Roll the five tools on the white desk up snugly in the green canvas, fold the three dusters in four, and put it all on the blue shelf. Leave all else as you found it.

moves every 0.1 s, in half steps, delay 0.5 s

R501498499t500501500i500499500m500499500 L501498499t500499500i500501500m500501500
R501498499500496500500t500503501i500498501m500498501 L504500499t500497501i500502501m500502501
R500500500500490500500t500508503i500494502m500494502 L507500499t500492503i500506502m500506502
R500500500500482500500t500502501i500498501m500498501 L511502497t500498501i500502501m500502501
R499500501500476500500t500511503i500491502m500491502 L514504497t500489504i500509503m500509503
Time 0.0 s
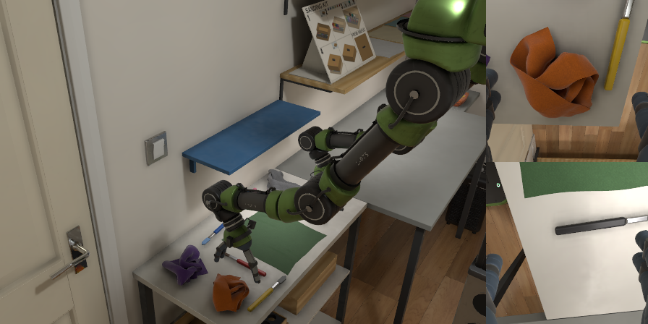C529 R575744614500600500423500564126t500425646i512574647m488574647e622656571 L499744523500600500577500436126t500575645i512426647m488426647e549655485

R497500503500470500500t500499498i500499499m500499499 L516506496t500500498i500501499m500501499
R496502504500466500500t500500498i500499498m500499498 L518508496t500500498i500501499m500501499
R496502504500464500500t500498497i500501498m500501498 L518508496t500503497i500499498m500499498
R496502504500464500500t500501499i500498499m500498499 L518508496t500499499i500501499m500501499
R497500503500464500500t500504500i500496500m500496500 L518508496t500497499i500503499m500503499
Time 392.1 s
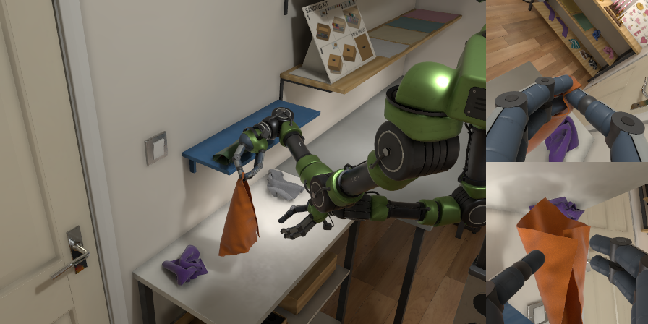C529 R534726548413548491510500401043t500470646i512530647m488530647e671699542 L503680552476551418411455498000t500507646i512497647m488495648e562672518

hold
R496500496501506501500m500499500
R492502491501514504500t500501500
R487502487501524510500t500504499i500497499m500497499
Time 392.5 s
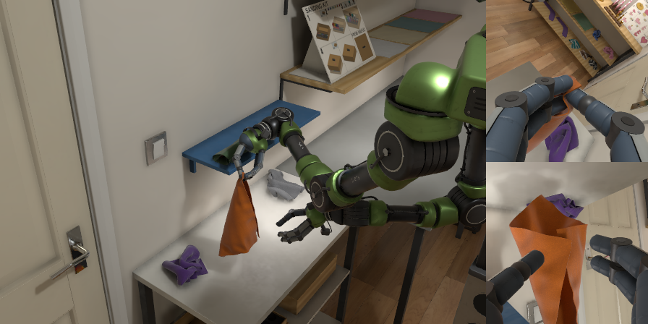C529 R533726546412547493508500400045t500468645i512531647m488531647e669699542 L503680552476551418411455498000t500507646i512497647m488495648e562672518

R486504483503532514500t500502500i500498500m500498500
R485502481505536517500t500503500i500497500m500497500
R482502481505540517500t500500501m500499500
R482502481505540517500t500503500i500498500m500498500
R481502480505540517500t500501500i500499500m500499500
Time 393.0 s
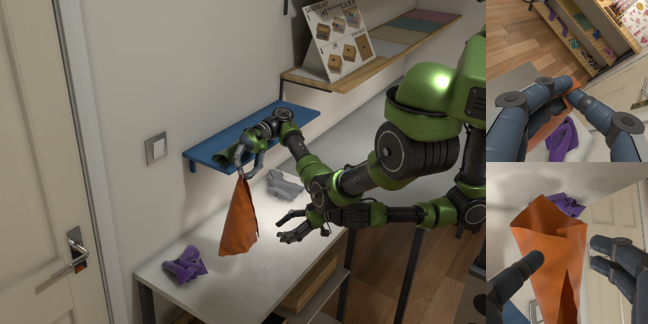C529 R532726545411545498503501400044t500469645i512530647m488530647e667699542 L503680552476551418411455498000t500507646i512497647m488495648e562672518

R481502480505540517500
R481502480504540518500t500501500
R479502484504540518500t500501500i500499500m500499500
R476504487505538517500t500501500
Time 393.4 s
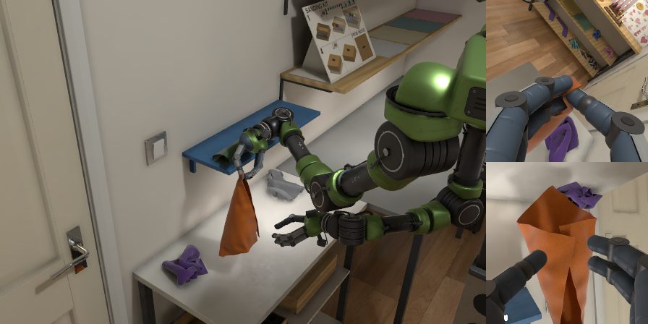C529 R529727543409537517482502402039t500471646i512528646m488528646e659700541 L503680552476551418411455498000t500507646i512497647m488495648e562672518

R472504494504532513500t500499500
R469506502504524510500t500499500
R466506511501516507500
R464506518500508503500
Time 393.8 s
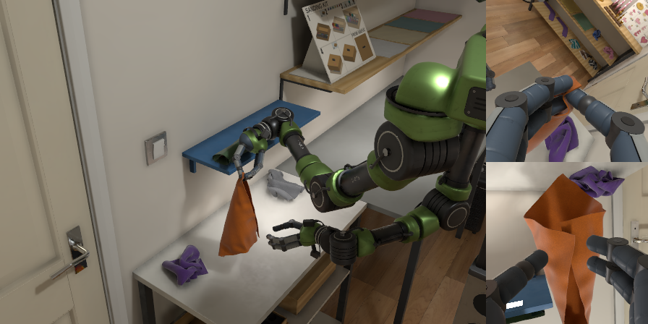C529 R526727541411528537461501408037t500473645i512527646m488527646e647699537 L503680552476551418411455498000t500507646i512497647m488495648e562672518

R466506522
R470506521
R479504515
hold
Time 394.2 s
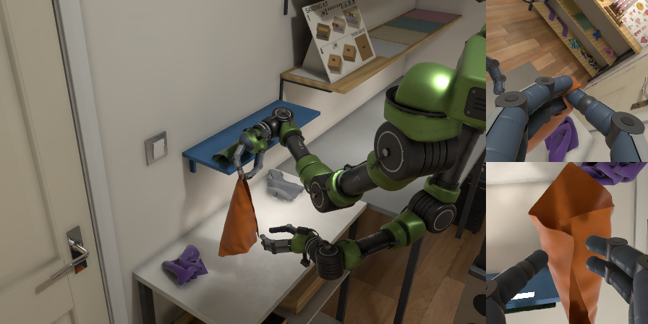C529 R521728541416521551448500415037t500472645i512526646m488526646e636697531 L503680552476551418411455498000t500507646i512497647m488495648e562672518

hold
hold
hold
hold
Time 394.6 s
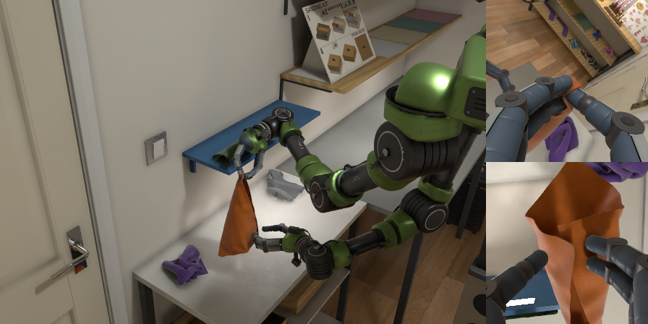C529 R516729544417521552447500415037t500472645i512526646m488526646e631696530 L503680552476551418411455498000t500507646i512497647m488495648e562673518

hold
hold
Rt500504500i500496500m500496500
R503498500t500503500i500498500m500498500
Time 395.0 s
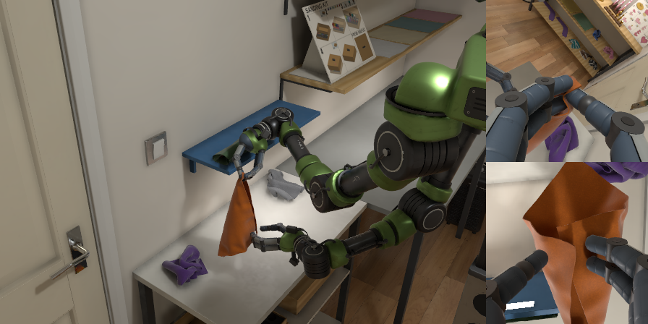C529 R515730545417521552447500415037t500472645i512526646m488526646e630695530 L503680552476551418411455498000t500507646i512497647m488495648e562673518

R504498501t500503500i500497500m500498500
R506498503t500505500i500495500m500496500
R507498504
Rt500508500i500492500m500492500
R506500503t500501500i500499500m500499500
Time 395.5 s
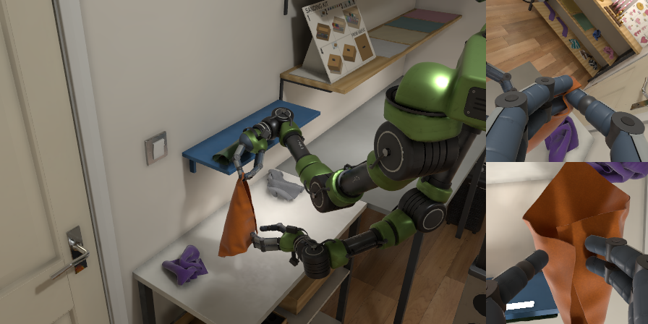C529 R515729545417521552447500415032t500475645i512524646m488524646e630695530 L503680552476551418411455498000t500507646i512497647m488495648e562673518

R506500503t500504498i500497499m500497499
R506500503t500505500i500495500m500496500
R506498503t500504500i500496500
Ri500496501
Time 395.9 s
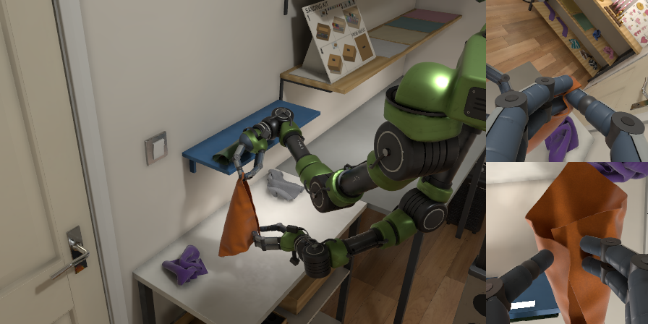C529 R516729546417521552447500415023t500480645i512520646m488520646e631696531 L503680552476551418411455498000t500507646i512497647m488495648e562673518

R504498501t500504500i500496500m500496500
Ri500495500m500496500
Rt500504500i500495500m500496500
Rt500504500i500495500m500496500
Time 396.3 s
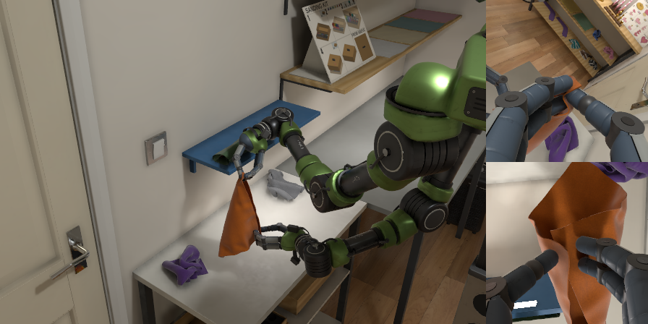C529 R517729546417521552447500415014t500485645i512515646m488516646e632696531 L503680552476551418411455498000t500507646i512497647m488495648e562673518

Rt500504500i500495500m500496500
Rt500504500i500495500m500496500
Rt500504500i500495500m500495500
Rt500504500i500495500m500495500
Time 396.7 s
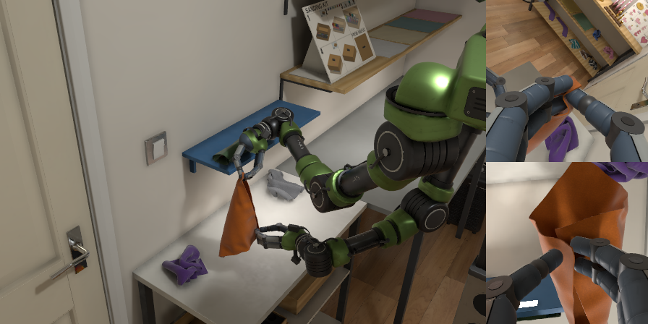C529 R517729547417521552447500415006t500488645i512511647m488512646e632696531 L503680552476551418411455498000t500507646i512497647m488495648e562673518

Rt500504500i500494499m500495500
Rt500505500i500495499m500495500
Rt500506500m500494500
Rt500506497i500494497m500496498
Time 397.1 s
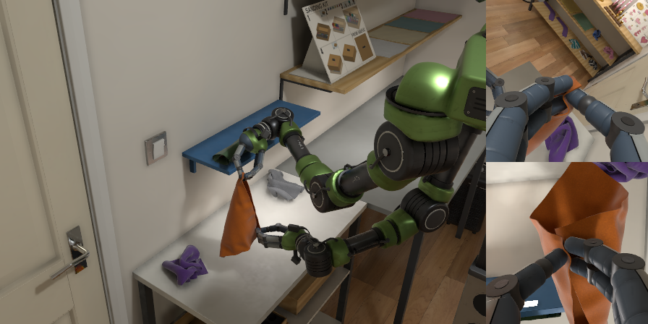C529 R517729547417521552447500415000t500492645i512506647m488508646e632696531 L503680552476551418411455498000t500507646i512497647m488495648e562673518

Rt500511495i500489496m500491496
Rt500514492i500487494m500488494
Rt500514493
hold
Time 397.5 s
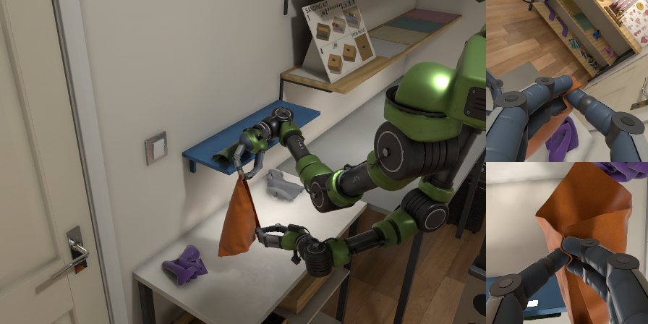C529 R517729547417521552447500415000t500494647i512505648m488505648e632696531 L503680552476551418411455498000t500507646i512497647m488495648e562673518

hold
hold
hold
R514498509500494500500 L506498503504504501500
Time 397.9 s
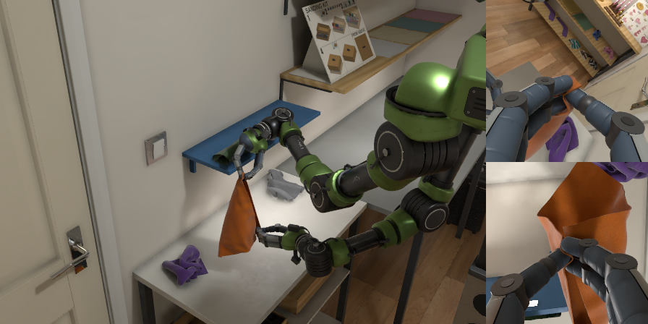C529 R517729547417521552447500415000t500495646i512503647m488504647e632696531 L503680552476551418411455498000t500507646i512497647m488495648e562673518

R525494520499488499500 L508500509510510502500
R540492533500482497500 L514502514516518502500
R550490543499476496500 L518502519521526502500
R557490548499472496500 L518504522525530503500
R560488550499470496500 L519504523527532505500
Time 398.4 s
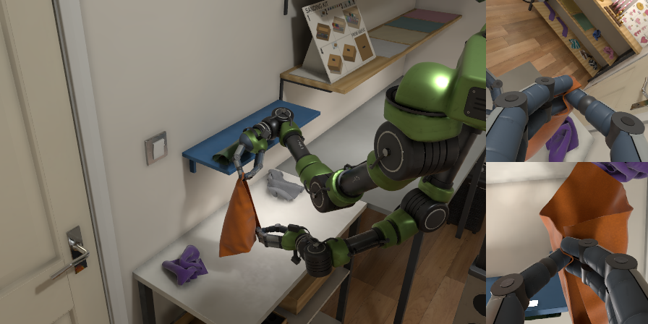C529 R517729547417521552447500415000t500495646i512503647m488504647e633696532 L503680552476552418411454498000t500507646i512497647m488495648e562673518

R560486550499470496500 L518504522527532505500
R559486549499470496500 L518504522528532503500
R557488548497472494500 L518504522527532502500
R554488545499474493500 L518504522528532500500
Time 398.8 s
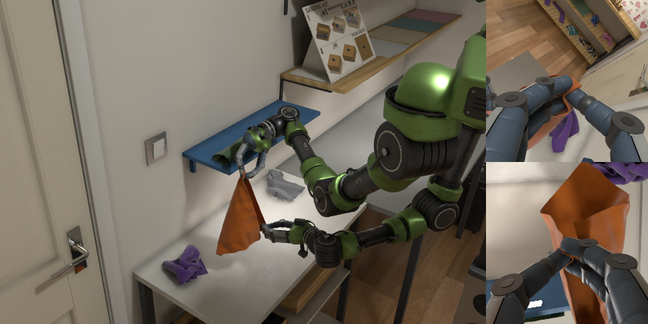C529 R523728553412524542457500410000t500495646i512503647m488504647e646699537 L505681555466559427412454504000t500507646i512497647m488495648e566676515

R550488540499478493500 L517504520528530498500
R545488535499484493500 L517504520530530493500
R541490530500486492500 L515504519530528491500
R539490529500488492500 L515504519531528489500
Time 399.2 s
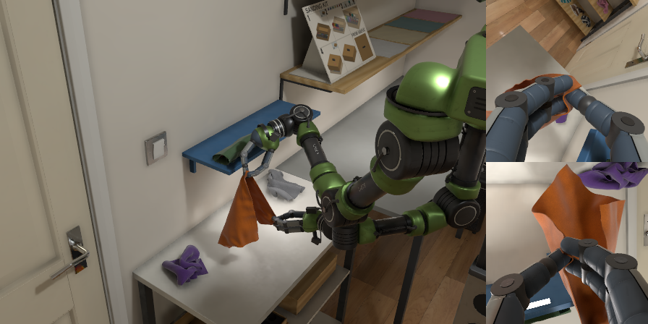C529 R532727560407527527472500404000t500495646i512503647m488504647e663700542 L507682559453568443414451512000t500506646i512497647m488495648e570681510

R538492527500488492500 L517506517531528489500
R536492529500490492500 L517504517530528491500
R536492529499490490500 L517504517530528491500
R536492529499490490500 L517504517530528491500
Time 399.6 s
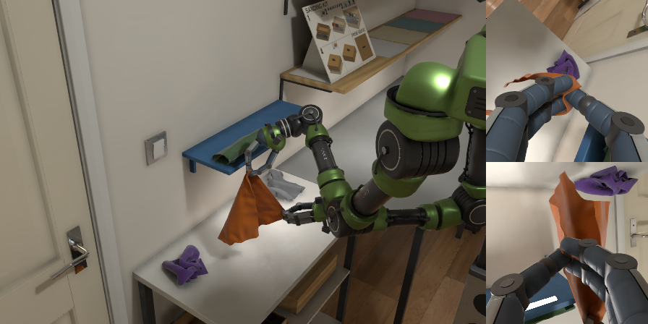C529 R539725566406531516483500402000t500495646i512503647m488504647e674698541 L509683563447576462415450518000t500506646i512497647m488495648e573685505

R538492527499488490500 L515506519531528489500
R536492526499488490500 L514506517531528489500
R536492526500488492500 L514506517531528489500
R535492527500490492500 L514506517531528489500
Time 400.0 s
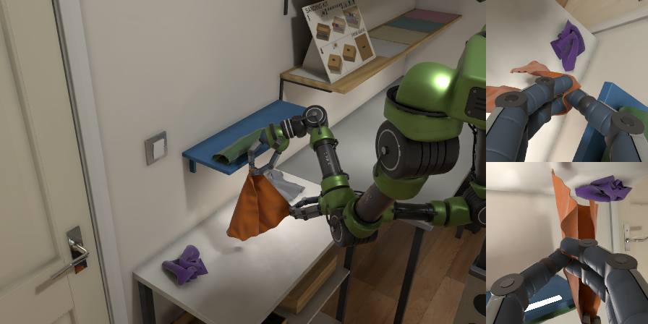C529 R545724571407536511489501401000t500495646i512503647m488504647e680697538 L512685567448584483415452523000t500506646i512497647m488495648e574689499

R538492527500490492500 L515506519531528489500
R539490526499490490500 L517506520530528491500
R542486523497494489500 L519508526527530493500
R545484518493502487500 L521512530521530496500
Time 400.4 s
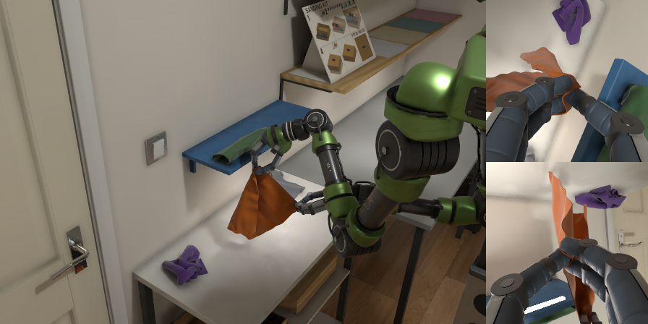C529 R550723575409541504495500400000t500495646i512502647m488504647e684695534 L514686571452587505417452528000t500506646i512497647m488495648e575692493

R549482514487514487500 L525514537516530502500
R552478508483522486500 L530518543510530504500
R555476505480528486500 L533520549508530509500
R555474502479532484500 L535522553507532510500
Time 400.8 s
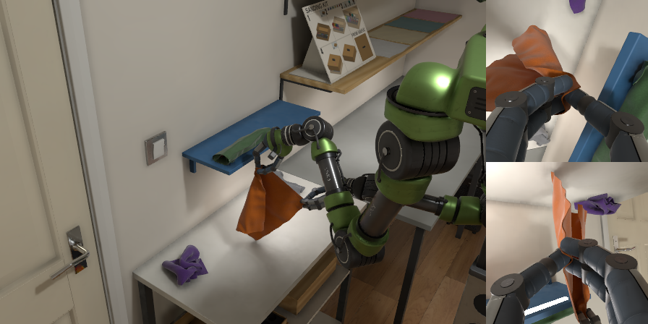C529 R556722580411545499501499400000t500495646i512502647m488504647e685694528 L516688575458587526419452533000t500506646i512497647m488494648e576694486

R555472499478532483500 L535524553505532511500
R554470498478532483500 L535526553504530510500
R550468494479528484500 L536526554504528513500
R545464489483526486500 L539528557504526513500
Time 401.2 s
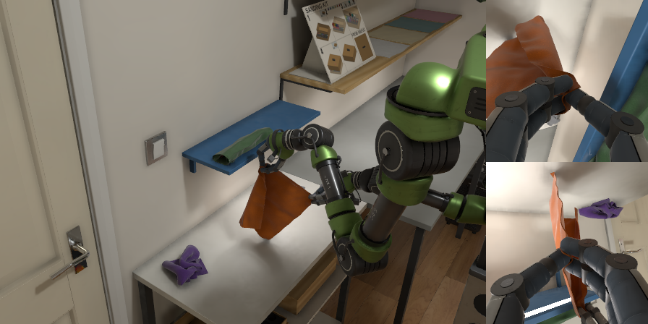C529 R564719582415552503491492401000t500495646i512503647m488504647e688693526 L521690582462585538426448542000t500506646i512497647m488495648e577696482

R540462486486520488500 L542530557504524516500
R536458482490516490500 L544532557503522517500
R531458481492514491500 L546532556501520518500
R529458478492512491500 L543530553501518518500
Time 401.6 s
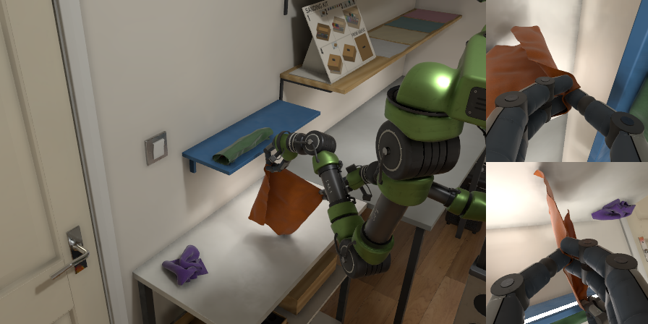C529 R572715582421560511474482405000t500495646i512503647m488504647e690692526 L526694591464582546437443552000t500506646i512497647m488495648e578696481

R523462478493510493500 L539526549501516516500
R519468482494508494500 L530522540500512511500
R513478487 L522514526501508507500
hold
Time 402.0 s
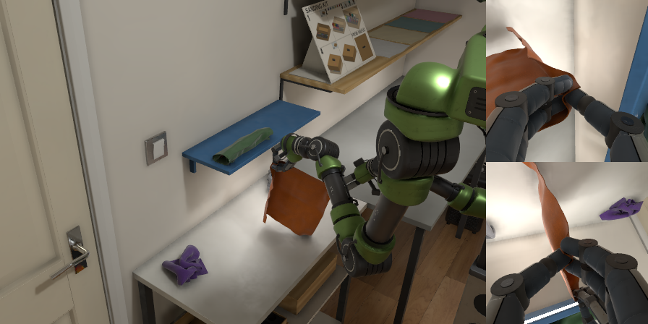C529 R578710580426566514463478410000t500495646i512503647m488504647e691692528 L532699600463578551449437559000t500506646i512497647m488495648e580696482

L504502504
hold
hold
hold
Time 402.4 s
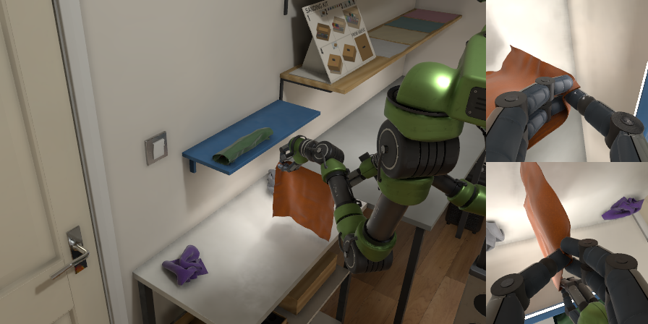C529 R581704578429568516458476412000t500495646i512503647m488504647e691693530 L537703607461575553458434562000t500506646i512497647m488495648e581695484

R501500496
hold
hold
hold
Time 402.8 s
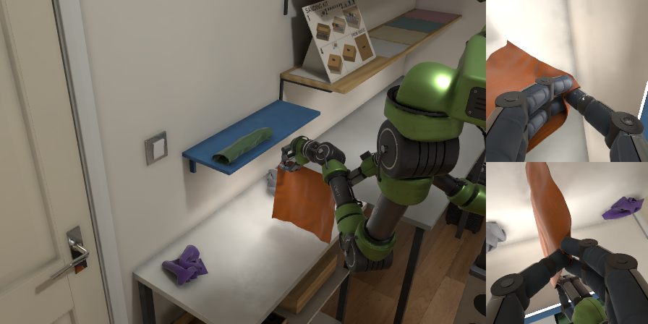C529 R582704578429569516457476413000t500495646i512503647m488504647e691693531 L538703608461575554459433562000t500506646i512497647m488494648e581695485

hold
hold
hold
hold
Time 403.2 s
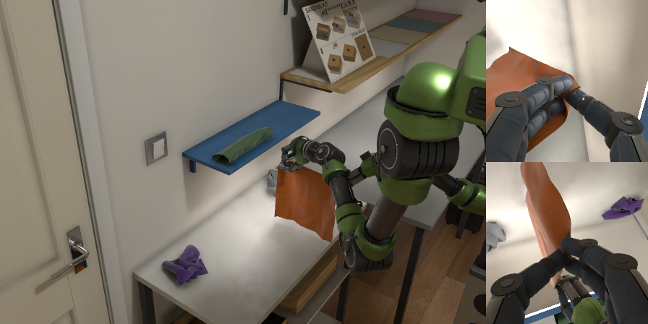C529 R582704578429569516457476413000t500495646i512503647m488504647e691693531 L538703608461575554459433562000t500506646i512497647m488494648e581695485

hold
hold
hold
hold
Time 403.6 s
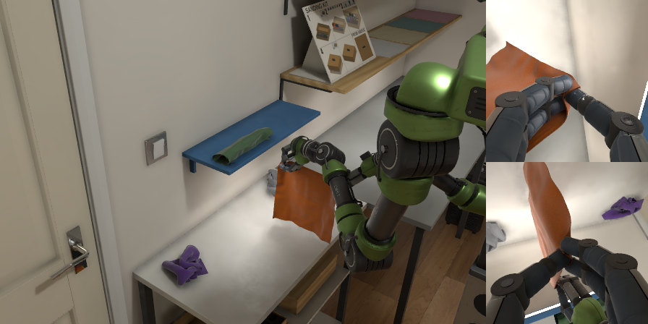C529 R582704578429569516457476413000t500495646i512503647m488504647e691693531 L538703608461575554459433562000t500506646i512497647m488494648e581695485

hold
hold
R508504506 L507504507
R514510514501500499500 L512510516500500500500
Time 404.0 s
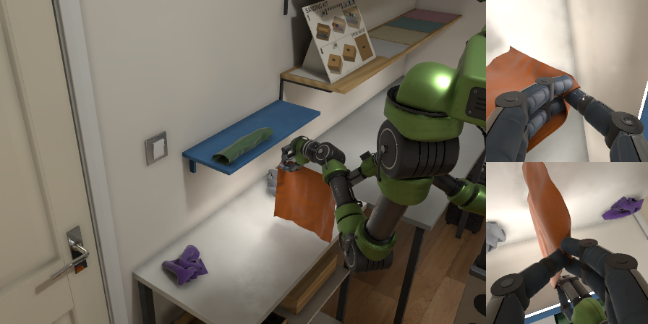C529 R582704578429569516457476413000t500495646i512503647m488504647e691693531 L538703608461575554459433562000t500506646i512497647m488494648e581695485

R517520520 L518518522499502501500
R517526517 L515524519
R507532504 L507530507500500500500
R497536491 L494534491
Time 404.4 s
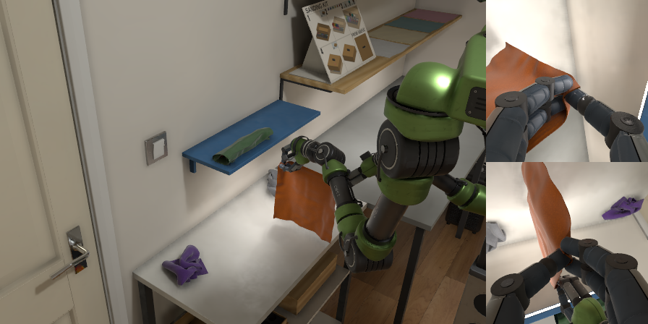C529 R582704578429569516457476413000t500495646i512503647m488504647e691693530 L538704608461575554459433562000t500506646i512497647m488494648e581695485

R483540474499500501500 L482538476501496499500
R475542463499500504500 L472542463503496497500
R470542454 L467542454504496496500
R467542451500502506500 L464540451504496496500
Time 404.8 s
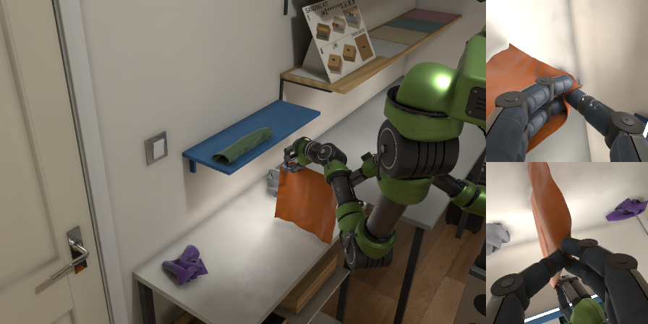C529 R584708581430569516457477413000t500495646i512503647m488504647e692692527 L541707612461575554460434563000t500506646i512497647m488494648e581695487

R465542450500502506500 L463540450504496496500
R465542450498502507500 L463540450504496496500
R467544451 L464542451501496496500
R467544451497500506500 L464544451501496496500
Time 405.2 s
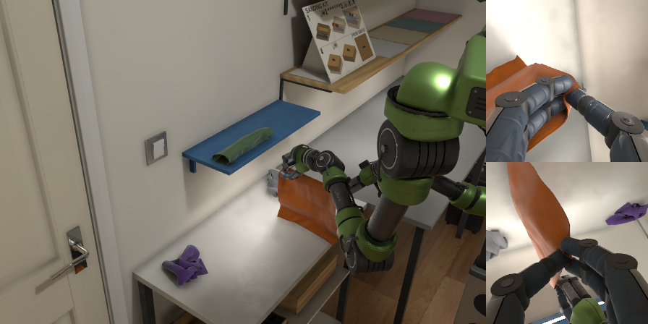C529 R581714577429568516457476413000t500495646i512503647m488504647e694691531 L538713608462575554458433562000t500506646i512497647m488495648e581696482

R470546451 L464544454500496494500
R468546453497500503500 L465546453500498494500
R470548454497500503500 L465546456500498494500
R470548454497500503500 L467546454500498494500
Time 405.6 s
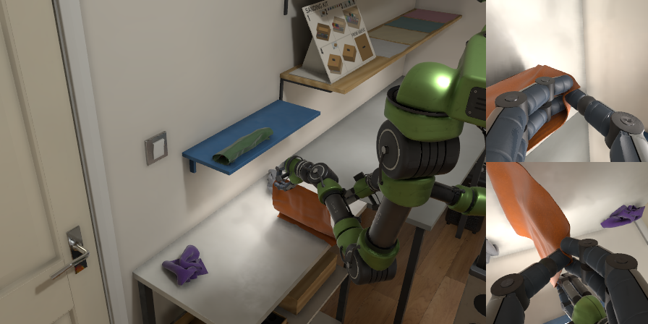C529 R575720570427566517457474414000t500495646i512503647m488504647e693692537 L532720600462574555456433560000t500506646i512497647m488495648e581698475

R470548454 L465546456500496494500
R470548454497500503500 L467546457502496493500
R470548454 L467548457
R470550454497498503500 L467548457502496493500
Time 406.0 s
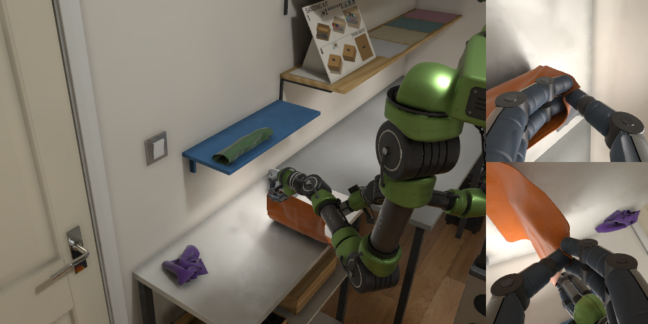C529 R570728563426565516457472414000t500495646i512503647m488504647e690694542 L527727594464575555453435559000t500506646i512497647m488495648e581699470

R470550454497498503500 L465548456
R470550454 L468548456502496493500
R471546456497500503500 L468544458502496493500
R474544459496500501500 L471542461
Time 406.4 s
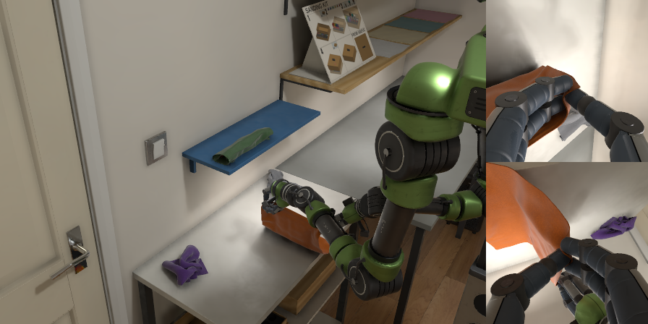C529 R565735556425564515457471414000t500495646i512503647m488503647e685695545 L522734587466576555450436558000t500506646i512497647m488495648e582699466

R478540463 L472538466500496494500
R481534469 L478532471
R488522479499498501500 L485522479
hold
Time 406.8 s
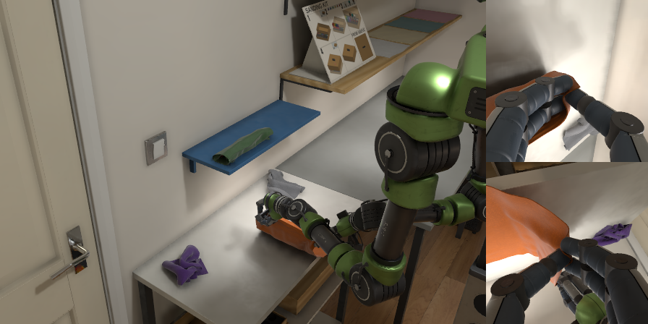C529 R560743550424563514458469415000t500495646i512503647m488503647e679697546 L517742580468577555447437557000t500506646i512497647m488495648e582699463

hold
R501502496 L499498499
hold
hold
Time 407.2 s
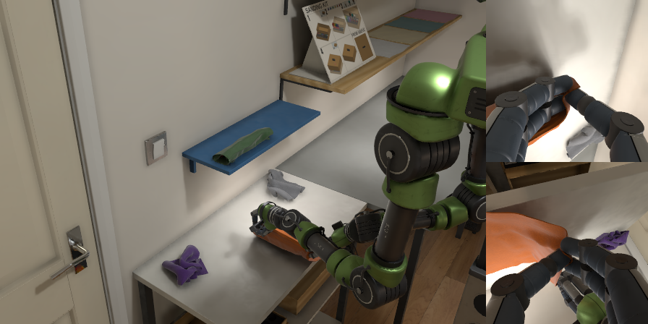C529 R557748545424563514458468415000t500495646i512503647m488503647e674698546 L514748576469578554445439556000t500506646i512497647m488494648e583700461

R496502490499500501500 L492498491501498496500
R490504481496498501500 L486500483500496492500
R483506471494496503500 L478502474500494486500
R479506464493494504500 L475504468500494480500
R478508460493494504500 L471504464500492477500
